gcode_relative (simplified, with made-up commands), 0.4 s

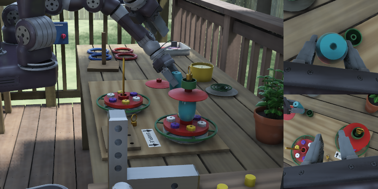R 390 -426 347, 67 19 -72, 27 -96 0, 34. L 651 -129 62, 42 -55 -72, -80 -61 0, 57. Camera -167 -1448 557, 42 84 -34, 90 -43 2

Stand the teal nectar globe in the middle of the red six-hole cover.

T2 G91 G1 X-40.3 Y-14.2 Z56.6 A0.1 B0.0 C-1.2 S42.4
